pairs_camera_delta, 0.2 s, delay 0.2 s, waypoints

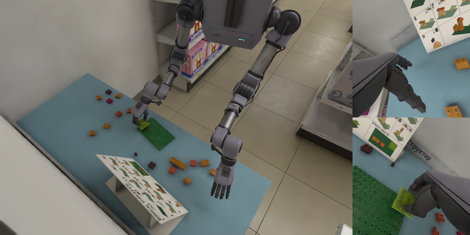R -208 26 1319, -1 63 78, -73 53 -43, 25, tips 14 25 124, 22 65 125, 5 65 125, -12 43 56, -28 40 51. L 197 312 1040, 4 61 79, 38 -74 56, 96, tips 15 12 123, 26 -105 124, 5 -106 125, -16 -106 122, -40 -102 103. Base. Camera 1121, -4 -61 -79

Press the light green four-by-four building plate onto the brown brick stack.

R: position x=+2 y=+1 z=+4 rotation rx=+0.2 ry=+0.3 rz=-0.1 grip=-15 thumb thumb_x=+4 thumb_y=+33 thumb_z=-12 index index_x=-1 index_y=-17 index_z=-6 middle middle_x=+0 middle_y=-15 middle_z=-6 ring ring_x=+0 ring_y=+0 ring_z=+0 little little_x=+0 little_y=+0 little_z=+0 | L: position x=+1 y=+0 z=-1 rotation rx=+0.0 ry=+0.1 rz=+0.0 | base forward=+0 left=+0 turn_left=+0.0
